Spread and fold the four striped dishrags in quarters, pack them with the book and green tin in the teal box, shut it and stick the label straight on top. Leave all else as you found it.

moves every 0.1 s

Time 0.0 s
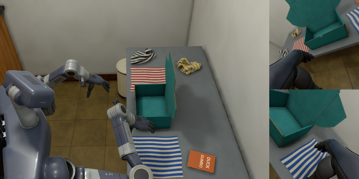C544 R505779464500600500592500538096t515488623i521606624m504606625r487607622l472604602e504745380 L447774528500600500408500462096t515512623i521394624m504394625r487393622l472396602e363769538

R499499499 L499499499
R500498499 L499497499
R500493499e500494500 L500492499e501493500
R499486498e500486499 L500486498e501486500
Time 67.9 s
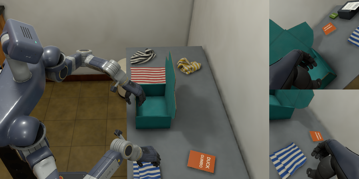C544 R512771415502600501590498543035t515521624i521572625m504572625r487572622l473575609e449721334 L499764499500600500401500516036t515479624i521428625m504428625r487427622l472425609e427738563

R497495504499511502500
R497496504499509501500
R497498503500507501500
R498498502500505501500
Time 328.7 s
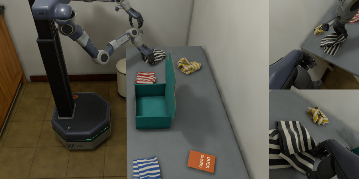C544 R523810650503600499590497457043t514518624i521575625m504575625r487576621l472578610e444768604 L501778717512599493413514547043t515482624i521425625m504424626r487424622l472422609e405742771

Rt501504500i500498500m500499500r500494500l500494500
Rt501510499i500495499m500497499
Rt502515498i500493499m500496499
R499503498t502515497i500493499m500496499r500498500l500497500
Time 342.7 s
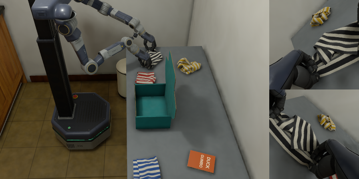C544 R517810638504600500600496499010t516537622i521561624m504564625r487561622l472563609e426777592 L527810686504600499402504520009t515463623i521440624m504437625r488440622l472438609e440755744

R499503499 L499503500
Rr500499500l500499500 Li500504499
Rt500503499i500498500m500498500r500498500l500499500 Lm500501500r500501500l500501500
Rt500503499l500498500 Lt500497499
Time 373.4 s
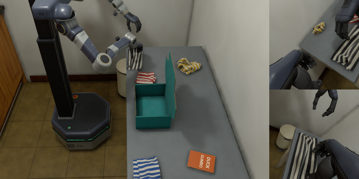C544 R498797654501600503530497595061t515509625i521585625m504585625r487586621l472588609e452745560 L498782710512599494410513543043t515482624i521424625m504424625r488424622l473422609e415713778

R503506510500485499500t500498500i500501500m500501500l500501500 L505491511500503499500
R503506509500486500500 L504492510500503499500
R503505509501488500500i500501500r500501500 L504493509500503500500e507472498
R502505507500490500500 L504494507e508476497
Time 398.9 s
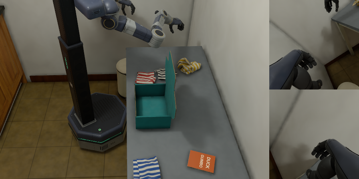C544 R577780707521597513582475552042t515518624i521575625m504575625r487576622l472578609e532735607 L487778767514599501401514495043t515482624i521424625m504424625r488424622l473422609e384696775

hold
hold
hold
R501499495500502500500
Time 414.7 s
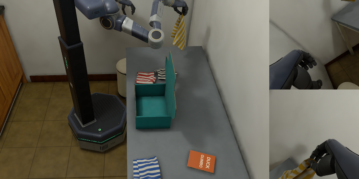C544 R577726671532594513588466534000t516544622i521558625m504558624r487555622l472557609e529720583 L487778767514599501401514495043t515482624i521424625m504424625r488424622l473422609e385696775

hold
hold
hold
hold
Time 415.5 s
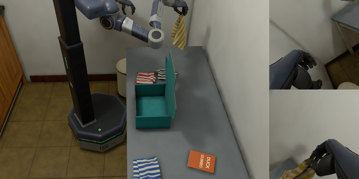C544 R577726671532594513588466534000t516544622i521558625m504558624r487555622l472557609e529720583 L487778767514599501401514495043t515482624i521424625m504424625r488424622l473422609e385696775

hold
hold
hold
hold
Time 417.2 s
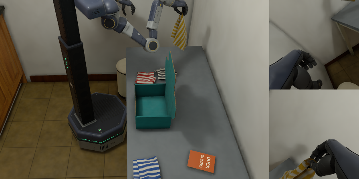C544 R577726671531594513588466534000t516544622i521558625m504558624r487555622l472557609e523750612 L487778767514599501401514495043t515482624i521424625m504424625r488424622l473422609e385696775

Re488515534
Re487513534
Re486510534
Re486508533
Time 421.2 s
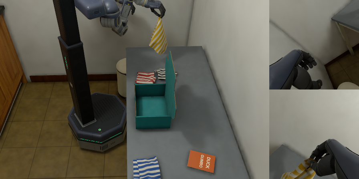C544 R540723658537593501593463503000t516544622i521558625m504558624r487555622l472557609e473755671 L487778767514599501401514495043t515482624i521424625m504424625r488424622l473422609e385696775

R500500498
hold
hold
R500500500 B499500499
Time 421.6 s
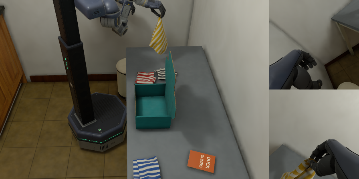C544 R540723658537593501593463503000t516544622i521558625m504558624r487555622l472557609e473755671 L487778767514599501401514495043t515482624i521424625m504424625r488424622l473422609e385696775

R501500502 B499501497
R501499503500499500500 B498501495
R502499505 B497501493
R503500506500498500500 B496501492
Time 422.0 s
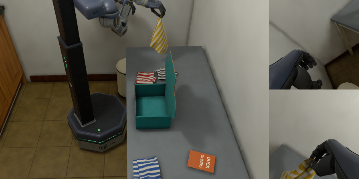C544 R540723658537593500593463502000t516544622i521558625m504558624r487555622l472557609e472755670 L488778766514599501401514496043t515482624i521424625m504424625r488424622l473422609e386696776

R503500506 B496502491
R503499508501498500500 B495502489
R504499511500497500500 B495502488
R505499511500497499500 B494502487
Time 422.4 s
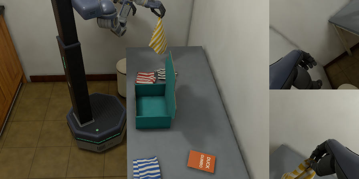C544 R540723658537593500593463502000t516544622i521558625m504558624r487555622l472557609e471755668 L489778764514599500401514500043t515482624i521424625m504424625r488424622l473422609e387696776

R505500512501497499500 B494503485
R505500513501497500500 B493503483
R506499514500496500500 B493503483
R507499515500496500500 B492503482
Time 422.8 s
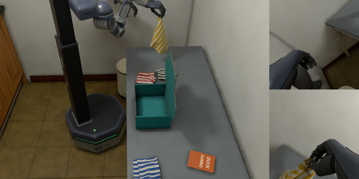C544 R540723658538593501593462503000t516544622i521558625m504558624r487555622l472557609e468755665 L492778759514599499401514505043t515482624i521424625m504424625r488424622l473422609e391696777

R507500516500496500500 B492503481
R507500517500496500500 B491503479
R507499518501496500500 B491504479
R507499519501496500500 B490504478
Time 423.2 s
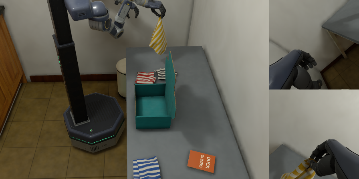C544 R540723657537593501593463502000t516544622i521558625m504558624r487555622l472557609e465754662 L494778754513599499402514511043t515482624i521424625m504424625r488424622l473422609e395696778

R507499520500496499500 B490504478
R507499520500495499500 B490504477
R508500520500495500500 B490504477
R509500520500495500500 B490504476
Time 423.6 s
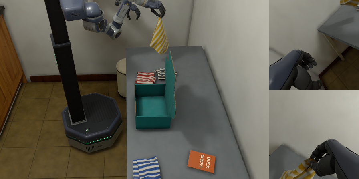C544 R540723657537593500593463502000t516544622i521558625m504558624r487555622l472557609e462753659 L497778747513599498403514518043t515482624i521424625m504424625r488424622l473422609e399696778

R508499520501495500500 B490505476
R508499520501496499500 B490505476
R508500521500496499500 B490504476
R507500521500495500500 B490504476
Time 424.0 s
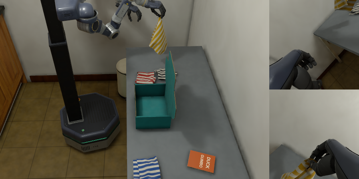C544 R540723657538593500593462502000t516544622i521558625m504558624r487555622l472557609e458752656 L499778740513599497404514525043t515482624i521424625m504424625r488424622l473422609e404696778

R508499519501495500500 B490504477
R508499519501495500500e500493505 B490504477
R507499520500495500500 B490504477
R507500520500496500500 B490504478
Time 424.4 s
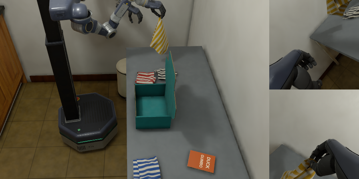C544 R540723657537593501593463502000t516544622i521558625m504558624r487555622l472557609e454749654 L501778733513599496406514532043t515482624i521424625m504424625r488424622l473422609e409696778

R507499519500496499500 B491504479
R507499517500496499500 B491504479
R507500516500496500500 B491503480
R506500516501496500500 B492503481
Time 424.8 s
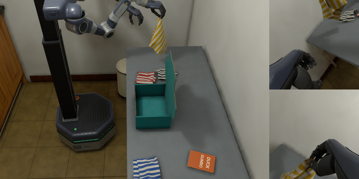C544 R540723657537593500593463502000t516544622i521558625m504558624r487555622l472557609e451747652 L502778727513599495409514538043t515482624i521424625m504424625r488424622l473422609e413696778

R505498515501496499500 B493503482
R505499514500497500500 B493503483
R505500513500497500500 B493503485
R504499512500497500500 B493503486
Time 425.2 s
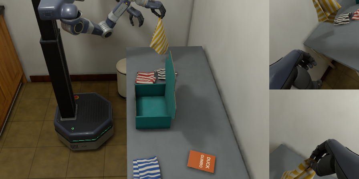C544 R540723657537593500593463502000t516544622i521558625m504558624r487555622l472557609e448745650 L502778722512599494411514543043t515482624i521424625m504424625r488424622l473422609e416696777

R504499510500498500500 B494502487
R503499509501498499500 B495502488
R503499507501498499500 B496502489
R503500507500498500500 B496501491
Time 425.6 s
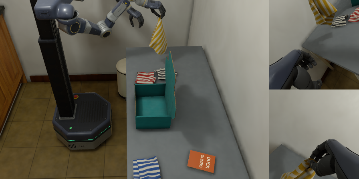C544 R540723656538593501593462501000t516544622i521558625m504558624r487555622l472557609e446744649 L502778718512599494412514546043t515482624i521424625m504424625r488424622l473422609e418696777

R502500506 B497501493
R500499504500499500500 B498501495
R500499502 B498501496
R500499501500499500500 B499500497
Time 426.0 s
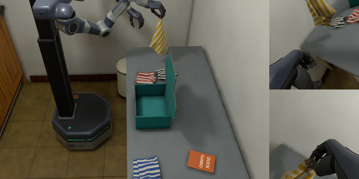C544 R540723656537593500593463501000t516544622i521558625m504558624r487555622l472557609e445743648 L502778716512599494413514548043t515482624i521424625m504424625r488424622l473422609e420696777

hold
hold
hold
hold
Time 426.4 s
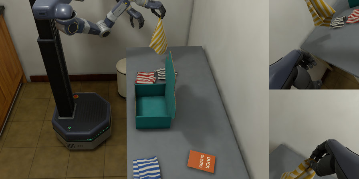C544 R540723656537593500593463501000t516544622i521558625m504558624r487555622l472557609e446743648 L503778716512599494413514548043t515482624i521424625m504424625r488424622l473422609e420696777

hold
hold
hold
hold
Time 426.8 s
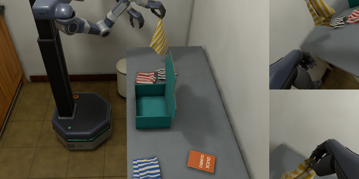C544 R540723656537593500593463501000t516544622i521558625m504558624r487555622l472557609e446743648 L503778716512599493413514548043t515482624i521424625m504424625r488424622l473422609e420696777

hold
hold
hold
hold
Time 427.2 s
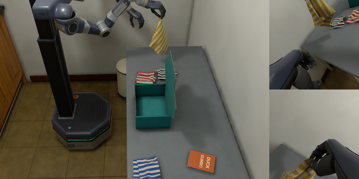C544 R540723656537593500593463501000t516544622i521558625m504558624r487555622l472557609e446743648 L503778716512599493413514548043t515482624i521424625m504424625r488424622l473422609e420696777

hold
hold
hold
hold
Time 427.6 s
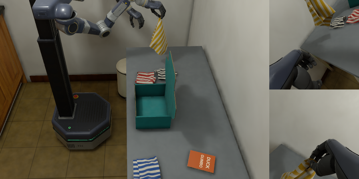C544 R540723656537593500593463501000t516544622i521558625m504558624r487555622l472557609e446743648 L503778716512599493413514548043t515482624i521424625m504424625r488424622l473422609e420696777

hold
hold
hold
hold
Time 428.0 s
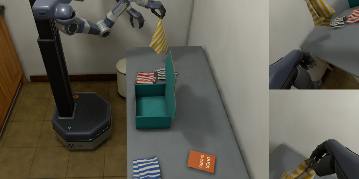C544 R540723656537593500593463501000t516544622i521558625m504558624r487555622l472557609e446743648 L503778716512599493413514548043t515482624i521424625m504424625r488424622l473422609e420696777

hold
hold
hold
hold
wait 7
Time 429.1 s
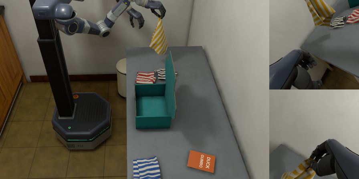C544 R540723656537593500593463501000t516544622i521558625m504558624r487555622l472557609e446743648 L503778716512599493413514548043t515482624i521424625m504424625r488424622l473422609e420696777

L499499499499499500500
R498499498500501500500 L499498499497498500500
R498499497500502500500 L499497498496496499500
R498499497500502500500 L499497498495495499500
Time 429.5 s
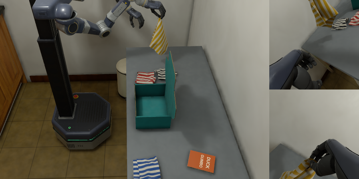C544 R540723655537593500593463500000t516544622i521558625m504558624r487555622l472557609e445743648 L503777716513599489411516543043t515482624i521424625m504424625r488424622l473422609e418697777

R498499497500503500500 L499496498493495499500
R498499497500504500500 L499496497492494499500
R497499497500504500500 L499496495491492499500
R497499496500504500500 L500495494490491499500
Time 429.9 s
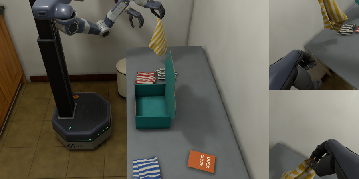C544 R540723654537593497593463494000t516544622i521558625m504558624r487555622l472557609e445743649 L503776714516596478408522531043t515482624i521424625m504424625r488424622l473422609e414703779

R497499496500505499500 L500495494489491499500
R497499496500505499500 L500495493489490499500
R497499496500505500500 L501495491489490498500
R497500496500505500500 L501496490488490498500
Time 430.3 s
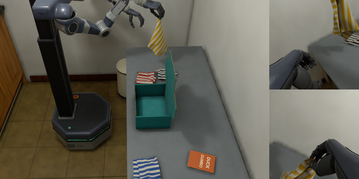C544 R539723653537593494592462487000t516544622i521558625m504558624r487555622l472557609e445743649 L504774711522591464405528512043t515482624i521424625m504424625r488424622l473422609e406719778

R497499496500505500500 L501496490488490499500
R498499495500505500500 L501496490489491499500
R498499496501505500500 L502496489489491498500
R497500496500505500500 L502496489488490498500
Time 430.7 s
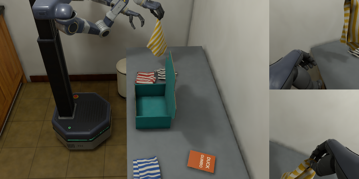C544 R538723652537593492591463480000t516544622i521558625m504558624r487555622l472557609e445743649 L505772706530582452405530493043t515482624i521424625m504424625r488424622l473422609e400737773

R497499496500505500500 L502496488488490499500
R497499496500505500500 L501496487489491499500
R497499496500505500500 L502496487489490498500
R498499496500505500500 L503497486489490498500
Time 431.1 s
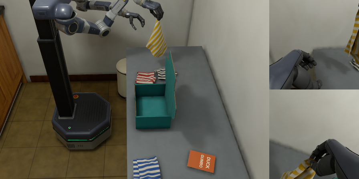C544 R537723650536593489589463473000t516544622i521558625m504558624r487555622l472557609e444743649 L507770701540572443408529473043t515482624i521424625m504424625r488424622l473422609e395755761

R498499495500505500500 L503497485489490499500
R498500495500506500500 L504497483488491499500
R497500496500506500500 L505497481488491498500
R497499496500505500500 L505498480489490499500e499527453
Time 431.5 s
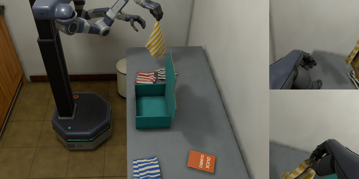C544 R537723649535593486586463465000t516544622i521558625m504558624r487555622l472557609e445742650 L510769693550560438414524455043t515482624i521424625m504424625r488424622l473422609e393770742

R497499496500505500500 L506497479489490499500e502522456
R498499496500505500500 L507497477489490499500e503517459
R498499496500506500500 L507498476489490499500e503513461
R498500496500506500500 L507498475489491498500e504510463
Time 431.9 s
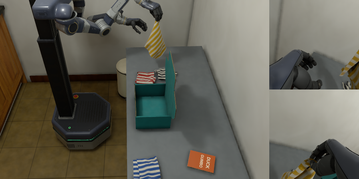C544 R536723647533593483583463458000t516544622i521558625m504558624r487555622l472557609e445741650 L514767683560549437423516439043t515482624i521424625m504424625r488424622l473422609e393778724

R498500497500505500500 L508498475489491498500e505508465
R497499497500505500500 L508498476489491499500e506505467
R497499496500505500500 L507498477490492499500
R498499497500504500500 L506498479492493499500
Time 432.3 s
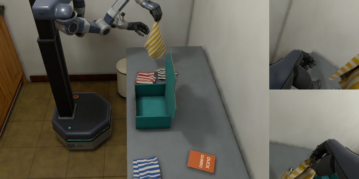C544 R535723646532593480579463452000t516544622i521558625m504558624r487555622l472557609e445741650 L518766673569537438431506427043t515482624i521424625m504424625r488424622l473422609e395780709

R499499497500503500500 L505498482493494499500e502501470
R498500498500503500500 L504499485494495499500e500500470
R498500498 L502499488496496499500e499499474
R498499499500501500500 L501499492497497499500e499498481
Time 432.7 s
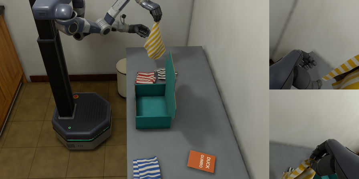C544 R535723645531593479578463449000t516544622i521558625m504558624r487555622l472557609e446740650 L520765667574531440437501423043t515482624i521424625m504424625r488424622l473422609e396781697

L500499495e500498489
Le501499496
hold
hold
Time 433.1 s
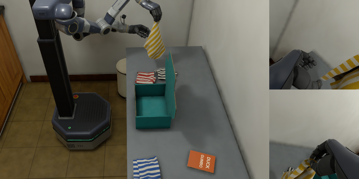C544 R535723645531593479578463449000t516544622i521558625m504558624r487555622l472557609e446740650 L520765666574531440437500422043t515482624i521424625m504424625r488424622l473422609e396780695

hold
hold
L499500501
hold
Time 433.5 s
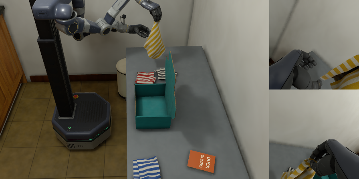C544 R535723645531593479578463449000t516544622i521558625m504558624r487555622l472557609e446740650 L520765667574531440437500422043t515482624i521424625m504424625r488424622l473422609e396780695

hold
hold
L499500498500501500500i500501500m500501500r500501500l500501500
L501500497499502500500t500499500m499500500r500502500l500502500
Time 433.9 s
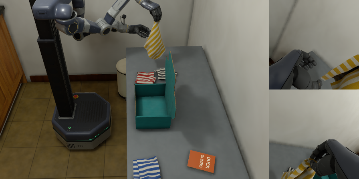C544 R535723645531593479578463449000t516544622i521558625m504558624r487555622l472557609e446740650 L521766666573531439436500423042t515482624i521425625m504424625r488424622l473422609e396780695

L503501496499503500500t500494500i500502500m500501500
L504502495499505499500t500497500i500503500m500503500r500503500
L505502494499505499500t500497500i500502500m500502500l500502500
L506502494500505499500t500493498i500505499m500503499r500503500l500504500
